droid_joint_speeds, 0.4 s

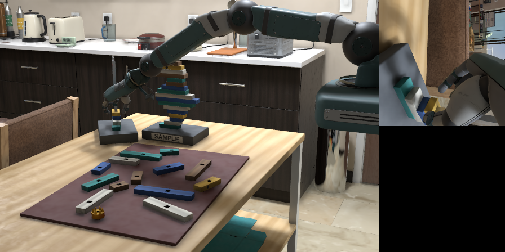R joints 1 73 49 7 -51, 875 -34 100, 37 -47 -80, 80 60 1, 23, tips 15 20 124, 15 74 125, 6 43 74. Torso joints 688. Base. Camera -113 1376 526, 43 -86 -27, -90 -44 -1

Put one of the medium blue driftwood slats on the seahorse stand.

[-0.23, -0.45, 0.71, -0.18, 0.47, 0.75, 0.000, 0.000, 0.000, 0.000, 0.000, 0.000, 0.000, 0.000, 0.000, 0.000, 0.000, 0.000, 0.000]
